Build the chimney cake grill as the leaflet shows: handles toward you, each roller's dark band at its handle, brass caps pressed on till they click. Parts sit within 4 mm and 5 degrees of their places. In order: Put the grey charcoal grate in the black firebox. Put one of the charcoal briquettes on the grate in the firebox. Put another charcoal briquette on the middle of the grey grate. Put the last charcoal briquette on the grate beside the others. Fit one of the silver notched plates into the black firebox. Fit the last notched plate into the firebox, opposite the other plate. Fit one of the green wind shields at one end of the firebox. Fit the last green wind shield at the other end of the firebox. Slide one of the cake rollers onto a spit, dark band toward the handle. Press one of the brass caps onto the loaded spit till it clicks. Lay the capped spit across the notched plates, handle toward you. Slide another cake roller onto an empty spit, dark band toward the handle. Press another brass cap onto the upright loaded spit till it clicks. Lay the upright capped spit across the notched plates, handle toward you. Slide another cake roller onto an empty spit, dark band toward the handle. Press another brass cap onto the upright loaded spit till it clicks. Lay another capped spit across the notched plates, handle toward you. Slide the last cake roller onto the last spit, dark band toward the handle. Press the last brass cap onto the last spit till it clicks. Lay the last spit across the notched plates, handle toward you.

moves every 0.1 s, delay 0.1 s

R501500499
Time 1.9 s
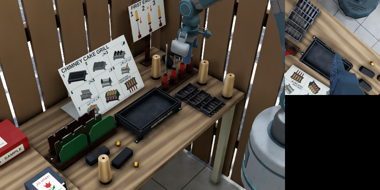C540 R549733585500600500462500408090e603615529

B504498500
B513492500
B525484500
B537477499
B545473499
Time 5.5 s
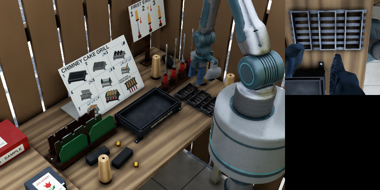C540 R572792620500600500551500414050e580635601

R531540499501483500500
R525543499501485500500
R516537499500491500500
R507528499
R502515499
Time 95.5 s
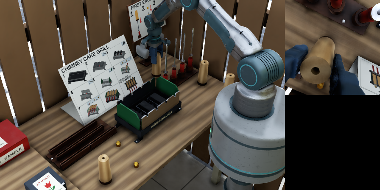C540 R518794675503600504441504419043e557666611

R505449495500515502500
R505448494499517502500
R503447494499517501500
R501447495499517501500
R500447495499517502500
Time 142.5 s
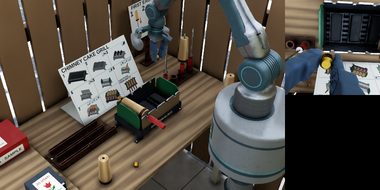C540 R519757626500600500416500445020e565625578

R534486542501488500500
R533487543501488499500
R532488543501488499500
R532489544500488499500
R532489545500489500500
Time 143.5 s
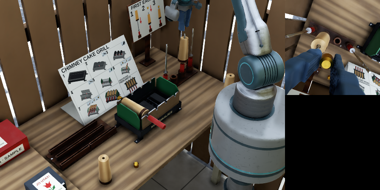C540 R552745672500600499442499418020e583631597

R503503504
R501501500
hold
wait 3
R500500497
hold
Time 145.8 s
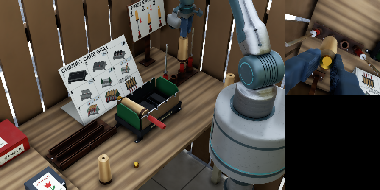C540 R555758675501600501442501418021e581637604

R501499498
R501493499
R500489499
R500489498
R500491498
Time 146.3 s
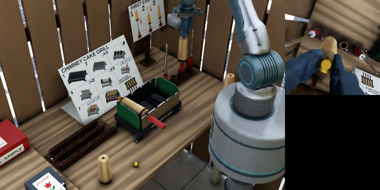C540 R554756675500600500442500419019e582636603

R501495499
hold
hold
hold
hold
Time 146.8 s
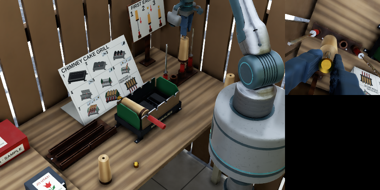C540 R555755676500600500442500419019e582636603

hold
hold
R501501498502499503500
R502503497505499505500
R503503497509500509500
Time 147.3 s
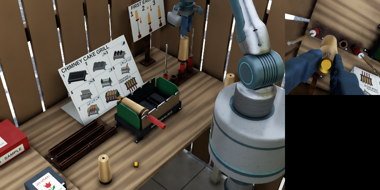C540 R554755675499600501443500418019e582635602

R502503497511501511500
R503503498512500513500
R502503498512500512500
R503503498510500510500
R503502498507500507500
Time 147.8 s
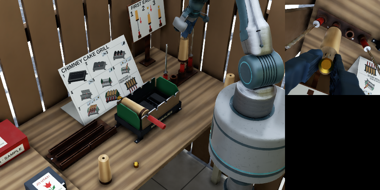C540 R555757675480596520442505419019e588629597

R503502498
R501501498501500501500
hold
hold
R501500499500500500519
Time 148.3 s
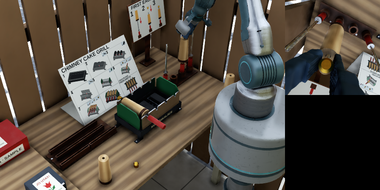C540 R556757674474593526442506419019e590627596

hold
hold
hold
R500499498
R496495498
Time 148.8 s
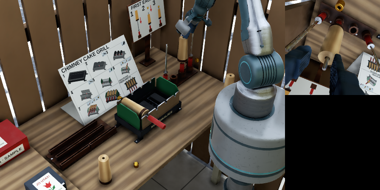C540 R556757675474593526442506419038e590627596

R492490499498500501500
R490483502497500502500
R491481505496500503500
R496486508
R504494510499500501500
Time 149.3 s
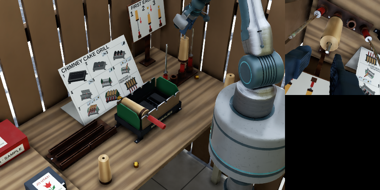C540 R552751676472593522441502419038e590626595

R507501509
R507504506
R503508503
R500510501
R499512500
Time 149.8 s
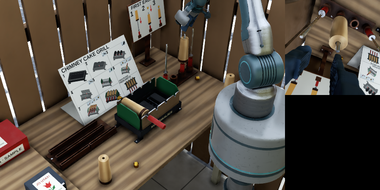C540 R554751680471593521441500419038e591628598

R499510499
R500508498
R500507498
R502500497
R502492496
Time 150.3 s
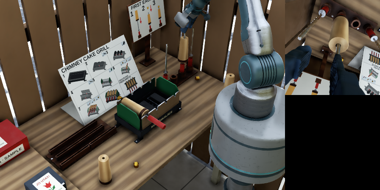C540 R554753681471593522441501419038e591630599

R502488497
R500490497
R494496491
R489500486
R492505488
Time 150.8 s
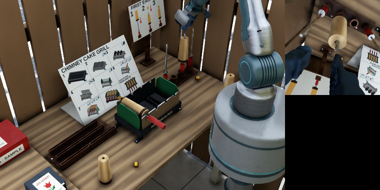C540 R553750679471593521441500419038e591627596

R498511495
R500515499
R501514499
R502509500
R503503502
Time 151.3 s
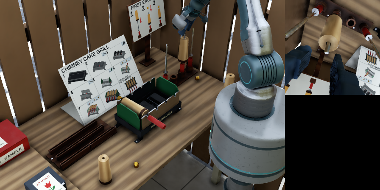C540 R551756676471593521441500419038e589629598

hold
hold
hold
R501500499500500500462
hold
hold
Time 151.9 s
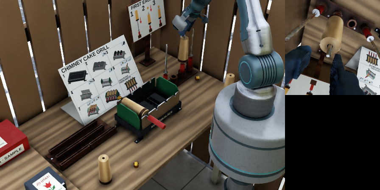C540 R552756677471593521441500419038e589629598

hold
hold
hold
R501497499
R501493499
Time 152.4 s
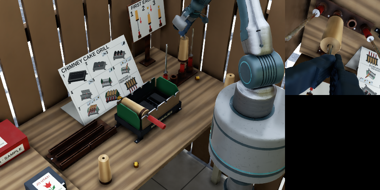C540 R552756677471593521441500419000e589629598

R501492499
hold
hold
hold
R500500498500500500538
hold
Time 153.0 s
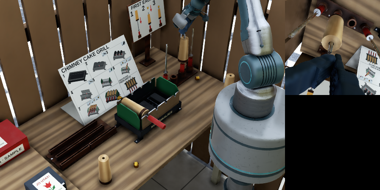C540 R552753678471593521441500419000e590628597

hold
hold
hold
hold
R501495499
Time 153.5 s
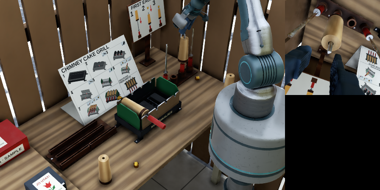C540 R552753677471593521441500419038e590628597

R501484499
R499481494
R495487485500501501500
R490498473499503501500
R486506461498505500500
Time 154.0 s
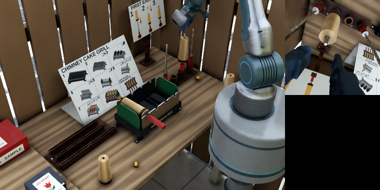C540 R550747674471593521440500420038e590625593

R484512453496509500500
R483515450494513501500
R484517450493515501500
R484518451493516500500
R483519451493517500500
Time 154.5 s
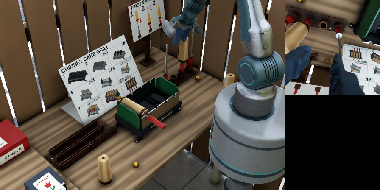C540 R541754649474595519425493435038e585620584

R483519451493517500500
R483519451494517501500
R483518451494517501500
R484518451494518500500
R483518451494517500500
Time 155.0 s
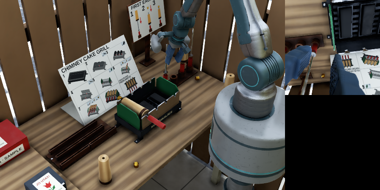C540 R531764624480597516408487463038e575620577

R483518451494517500500
R483516451494518500500
R482513451494518499500
R481512450494518499500
R480512450495518499500
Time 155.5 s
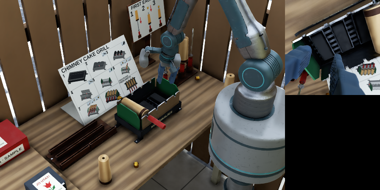C540 R521772598485598511401486495038e562622569

R481512449495518499500
R481513449495518499500
R482515450496519499500
R482518451496519499500
R483521452496518499500
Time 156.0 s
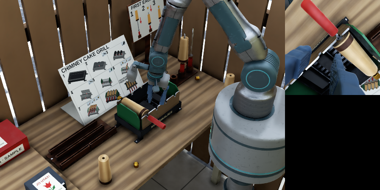C540 R510779572491599508405489529038e549626556

R483522453496518499500
R484523453496519499500
R484525454496519499500
R484527455496518499500
R485528456496517498500
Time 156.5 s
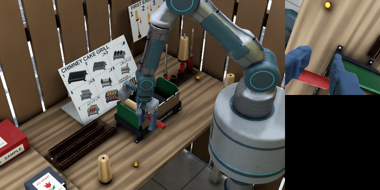C540 R501791547496600504420494559038e535636542

R486530457497517498500
R486534461497515499500
R487538466498511499500
R491537475498507499500
R496532487
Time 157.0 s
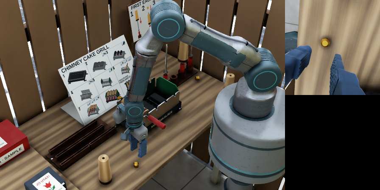C540 R493809527501600501437499578038e522652529

R499522497499501501500
R500510500
hold
hold
hold
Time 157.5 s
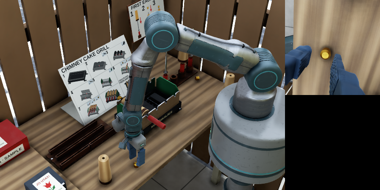C540 R492816525500600500438500579038e517661526

hold
hold
R501500502
hold
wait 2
R502510500
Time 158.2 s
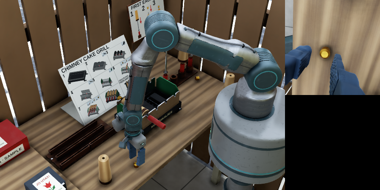C540 R492816525500600500438500579038e517660527

R502518501
R501522501
R500520500
R502515498
R504509497
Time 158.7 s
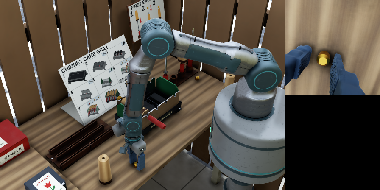C540 R492826525500600500438500579038e514669526

hold
hold
hold
R501501500500500500462
hold
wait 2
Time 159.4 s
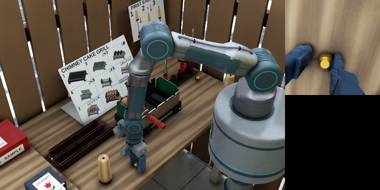C540 R493826525500600500439500579033e514670526

hold
hold
R501495500
R502484501
R504471506500498501500
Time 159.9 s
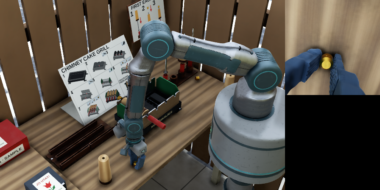C540 R493825525500600500439500579020e514669526

R508460514500495500500
R512456523500491500500
R515458531500487500500
R518463536500484499500
R519467538501482499500
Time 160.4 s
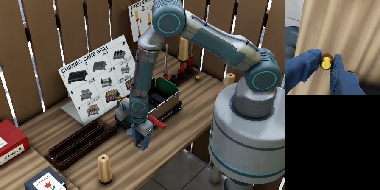C540 R498804535499600500427499568020e523650533

R520469539501481500500
R520469540501481500500
R519470541500482499500
R519471541500481499500
R519471542501481500500
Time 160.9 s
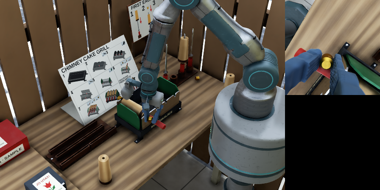C540 R509787556500600500408500539020e537634548

R519472542501481500500
R519473543501482499500
R519474543501482499500
R519475544501481499500
R518476545501481500500
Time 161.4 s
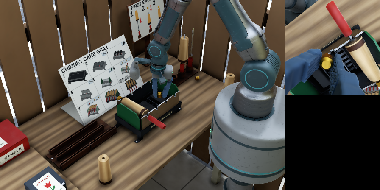C540 R519772579499600500400499505020e554623559

R518478546501481500500
R519479547501481499500
R518481547501481499500
R518482548500482499500
R518484549501482500500
